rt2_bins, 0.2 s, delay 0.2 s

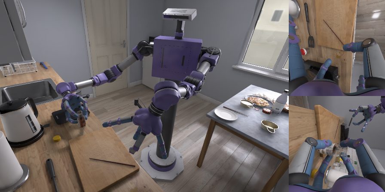R 679 -433 1025, 49 83 -27, 71 -19 68, 48, tips 0 -36 179, 29 -2 177, -2 31 178, -39 2 178. L 810 -46 1073, 21 -39 -89, -97 -19 -14, 60, tips 0 40 171, 146 0 158, 0 -40 171, -146 0 158. Camera 1256 129 1572, -84 -26 -48, -31 95 4

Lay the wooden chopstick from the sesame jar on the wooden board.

0 128 124 116 128 128 128 212 128 128 128 128 128 128 128 128 128 128 128 128 128 128 128 128 128 128 176 128 128 128 128 128 128 128 128 128 128 128 128
